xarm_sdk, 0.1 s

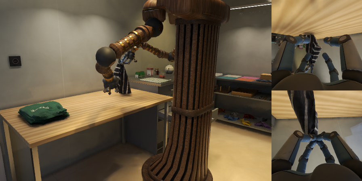R 731 -40 1161, 69 22 -69, 38 69 61, 5, tips 0 -14 173, 12 -2 172, 2 11 172, -12 -2 172. L 544 239 970, 58 -61 -54, 23 76 -60, 72, tips 0 46 179, 46 0 179, 0 -46 179, -46 0 179. Base. Camera -762 1294 1319, 68 -70 -22, -72 -69 0
right.set_servo_cartesian([731.4, -40.4, 1160.8, 138.4, 23.3, 131.9])
right.set_gripper_position(23)
right.move_thumb(0.0, -13.9, 172.9)
right.move_index(11.8, -1.6, 172.2)
right.move_middle(1.7, 10.9, 172.0)
right.move_ring(-11.9, -1.6, 172.2)
left.set_servo_cartesian([544.1, 239.0, 970.3, -132.0, 35.7, -163.9])
left.set_gripper_position(313)
left.move_thumb(0.0, 45.8, 178.9)
left.move_index(45.6, -0.1, 178.8)
left.move_middle(0.1, -45.8, 178.7)
left.move_ring(-45.7, -0.4, 178.9)
base.move(0.0, 0.0, 0.0)

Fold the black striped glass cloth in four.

right.set_servo_cartesian([718.3, -21.6, 1194.2, 133.0, 26.4, 131.2])
right.set_gripper_position(0)
right.move_thumb(0.0, 4.9, 159.7)
right.move_index(-17.1, -0.4, 149.8)
right.move_middle(-0.5, -17.3, 149.9)
right.move_ring(17.2, -0.3, 149.3)
left.set_servo_cartesian([542.1, 240.9, 965.2, -128.0, 37.5, -164.5])
left.set_gripper_position(314)
left.move_thumb(0.0, 45.3, 178.9)
left.move_index(45.0, -0.1, 178.8)
left.move_middle(0.1, -45.5, 178.6)
left.move_ring(-45.5, -0.4, 178.9)
